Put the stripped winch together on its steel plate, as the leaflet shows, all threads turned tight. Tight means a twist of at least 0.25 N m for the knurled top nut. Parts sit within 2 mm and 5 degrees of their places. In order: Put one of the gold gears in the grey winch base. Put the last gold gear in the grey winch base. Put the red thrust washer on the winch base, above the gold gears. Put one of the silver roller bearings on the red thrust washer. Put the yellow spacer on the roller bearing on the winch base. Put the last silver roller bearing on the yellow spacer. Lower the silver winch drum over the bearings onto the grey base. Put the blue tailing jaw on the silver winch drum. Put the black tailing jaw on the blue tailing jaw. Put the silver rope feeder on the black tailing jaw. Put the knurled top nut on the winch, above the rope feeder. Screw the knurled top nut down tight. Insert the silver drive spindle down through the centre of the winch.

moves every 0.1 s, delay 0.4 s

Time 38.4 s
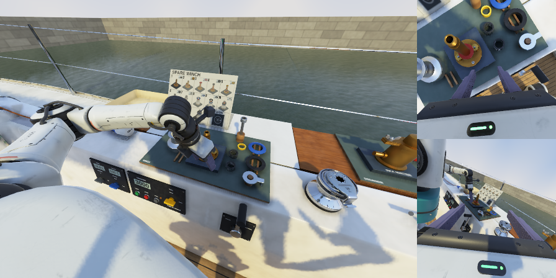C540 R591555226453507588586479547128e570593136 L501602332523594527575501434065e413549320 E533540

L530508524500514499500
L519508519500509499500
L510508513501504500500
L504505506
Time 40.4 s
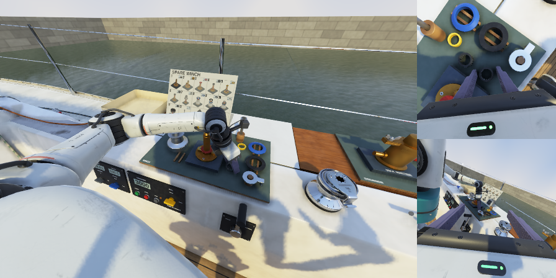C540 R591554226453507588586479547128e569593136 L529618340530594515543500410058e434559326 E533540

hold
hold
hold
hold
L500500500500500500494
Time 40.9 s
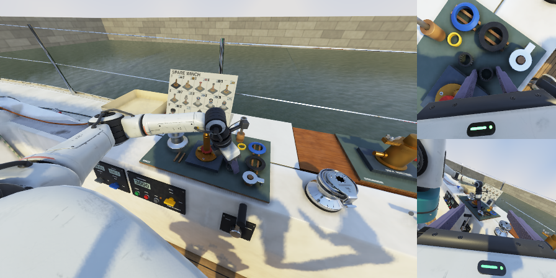C540 R591555226453507588586479547128e569593136 L529618340530594515543500410045e434559326 E533540

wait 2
L500490500
L500477500500499500500
L498464502500494500500
L496455504500489500500
L493451506500485500500
L488452508500483500500e503476504
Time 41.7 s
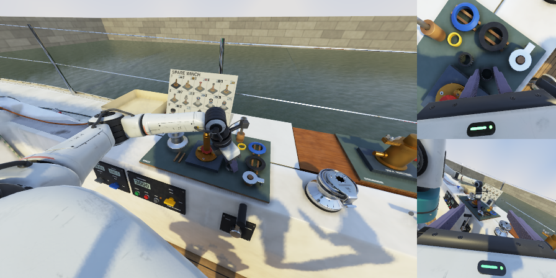C540 R591555226453507588586479547128e569593136 L529618340530594514543500410040e434558326 E533540

L481455512500482500500
L475459516500481500500
L468467520499481501500
L464474523500482501500
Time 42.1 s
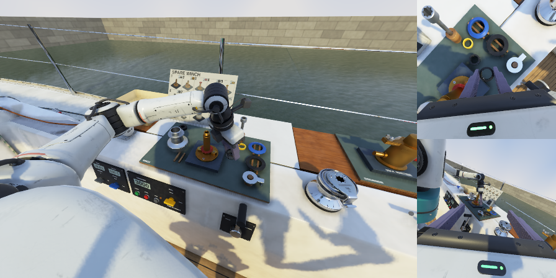C540 R591555226453507588586479547128e569593136 L528601342529594518554500416040e435551328 E533540

L464486522500484500500
L469498519500486500500
L480508512500491501500
L491512506500495501500
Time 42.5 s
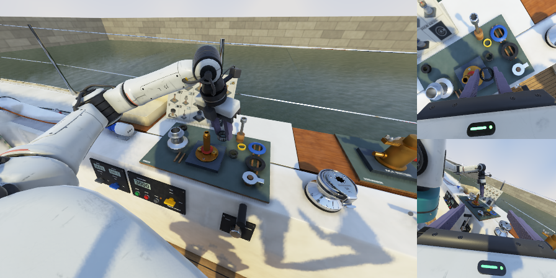C540 R591555226453507588586479547128e569593136 L517581349521594526578500437040e432543328 E533540

L497509502
hold
L500500500
hold
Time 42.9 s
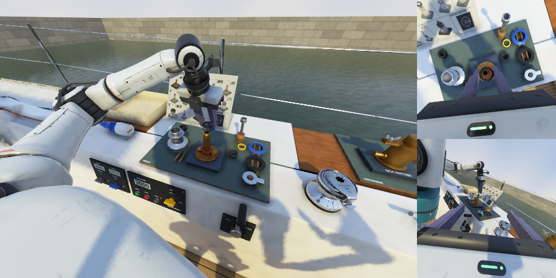C540 R591555226453507588586479547128e569593136 L504578357516594529589500454040e424542326 E533540

hold
L500505500
L500510500
L500513500501500500500
L500513500
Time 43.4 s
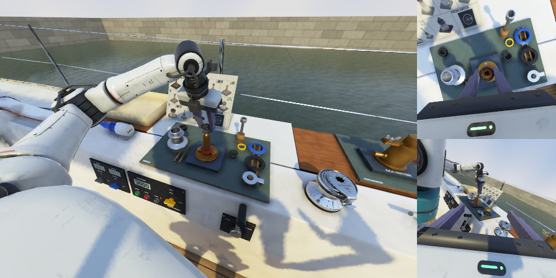C540 R591555226453507588586479547128e569593136 L503581357515594530590500456040e423543326 E533540

L500514500
L500517500
L500523500
L500528499
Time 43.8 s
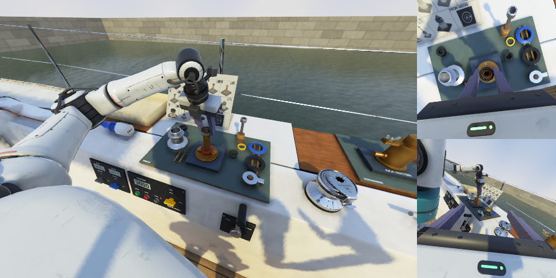C540 R591555226453507588586479547128e569593136 L503585357515594531590500456040e422544325 E533540

L500530499
L500529499
L500523499
L500515499
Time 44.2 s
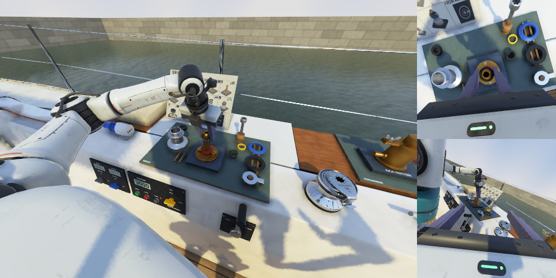C540 R591555226453507588586479547128e569593136 L503592358515594531590501455040e421547324 E533540

L500508499
hold
hold
L500501499499500500513
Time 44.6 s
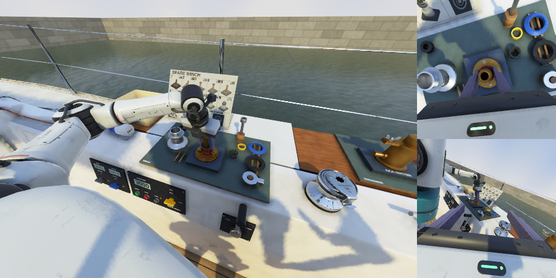C540 R591555226453507588586479547128e569593136 L503605357515594531590501456040e420551323 E533540

hold
hold
hold
hold
hold
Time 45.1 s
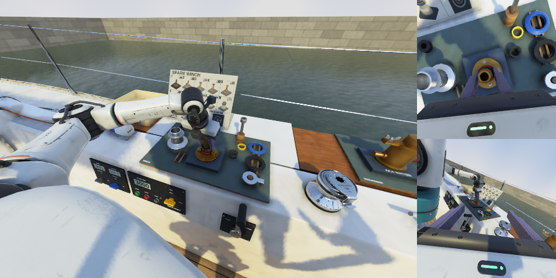C540 R591555226453507588586479547128e569593136 L503606357515594531590500456040e419552323 E533540

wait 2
L500489500
L500477500
L500463500500498500500
L501453499500495500500e508483506
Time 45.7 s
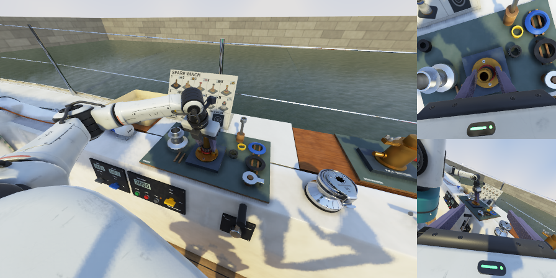C540 R591555226453507588586479547128e569593136 L503607357515594530590500456053e419552323 E533540

L502448498500489500500e517478509
L503447498500484500500e523477510
Re500499499 L507449497500483500500e527470509
L513454496500483500504e529461507
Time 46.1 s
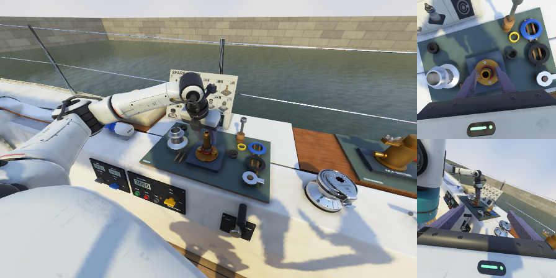C540 R591555226453507588586479547128e569593136 L503594357514594530591500458053e421549324 E533540

L519469496501485501500e528463504
L525487498501487501500e529470502
L532507502500487500500e533477501
L536523506500485500500e539487501
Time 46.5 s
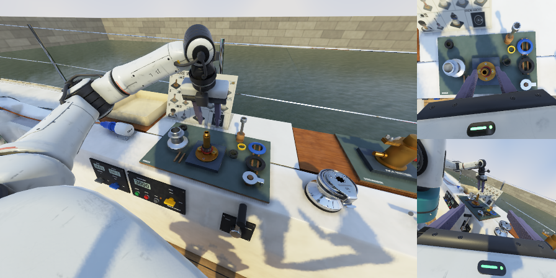C540 R591555226453507588586479547128e569593136 L505574356509594533597500476053e429538328 E533540

L536534509501483500500
L534539511501482499500
L531542513501482499500
L529544515501482499500
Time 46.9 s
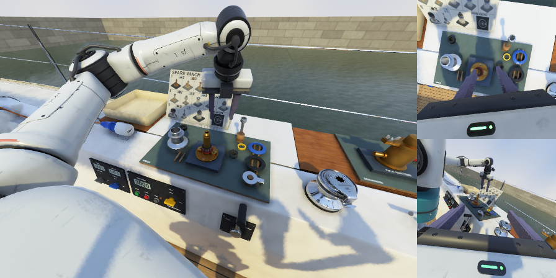C540 R591555226453507588586479547128e569593136 L516567356500594534600501498057e443524329 E533540

L528545516501482499500
L525544518501483500500
L521543520501484499500
L517540520501485499500
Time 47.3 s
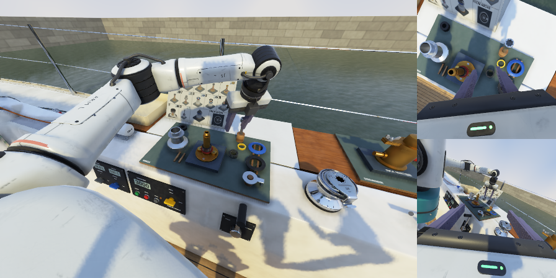C540 R591555226453507588586479547128e569593135 L530583360490594534597501526057e463527329 E533540

L509532515501491499500
L503522509500497500500
L500512505
hold
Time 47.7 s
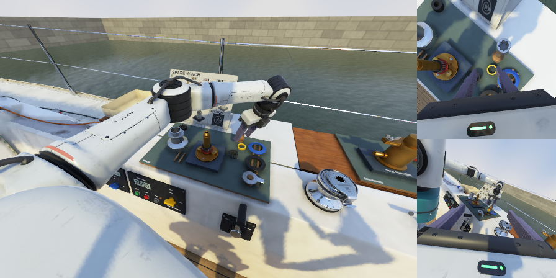C540 R591555226453507588586479547128e569593135 L541602368481593530586501551057e483537324 E533540

hold
hold
hold
L500505500
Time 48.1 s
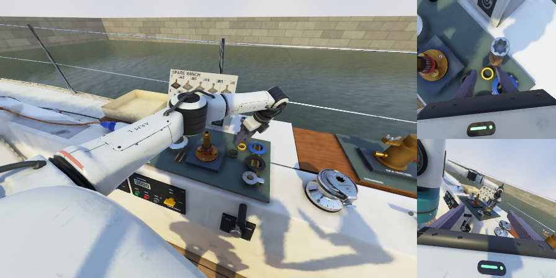C540 R591555226453507588586479547128e569593135 L544611373478593528581501559057e492542319 E533540

L500510500500500499500
L500514500
L500514500
L501511499
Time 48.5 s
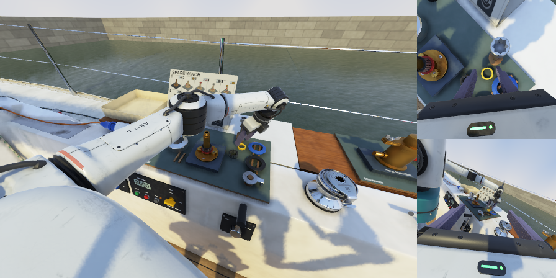C540 R591555226453507588586479547128e569593136 L544612373479593529581500558057e492542319 E533540

L500507500
L500504500
hold
hold
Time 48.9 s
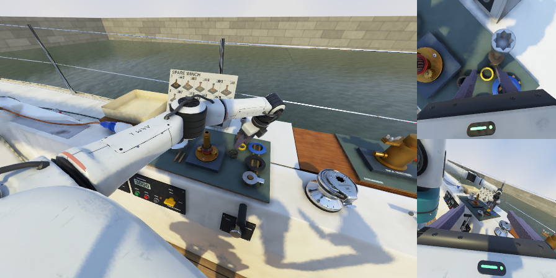C540 R591555226453507588586479547128e569593135 L544617373480594529581500559057e492545319 E533540

L500499500501500500478
hold
hold
hold
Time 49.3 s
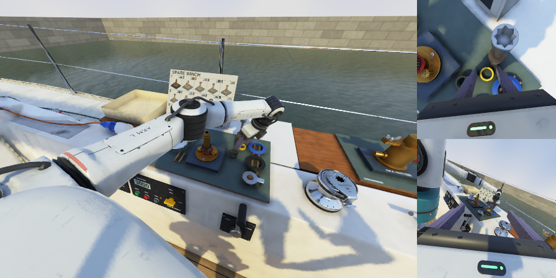C540 R591555226453507588586479547128e569593135 L544619373480594529581500559057e492546318 E533540

hold
hold
L500500500499500500495
hold
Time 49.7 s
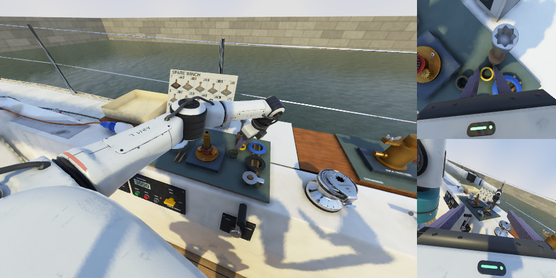C540 R591555226453507588586479547128e569593136 L544619373480593530581499559039e491546319 E533540

L501501500500500500500
hold
L500500500
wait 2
L499491500
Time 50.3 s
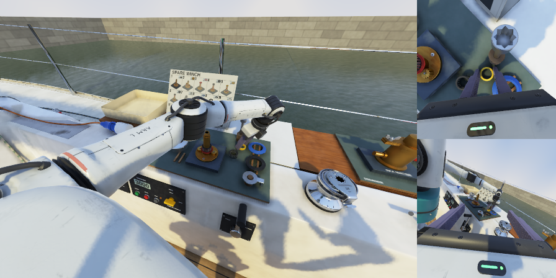C540 R591555226453507588586479547128e569593135 L544619373479594529581500559039e492546318 E533540

L498481499
L495472498500504500500
L491468497500508500500
L487470496500512500500
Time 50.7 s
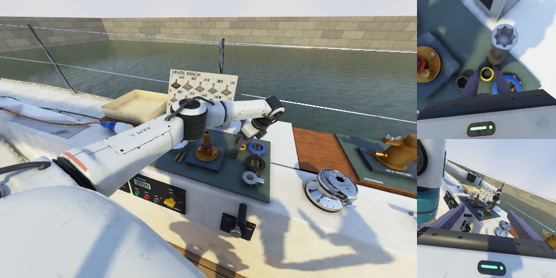C540 R591555226453507588586479547128e569593136 L544619373480593529581500558039e492546318 E533540

L484474495499515501500
L481476494499517501500
L480477493500517500500
L480479493500517500500
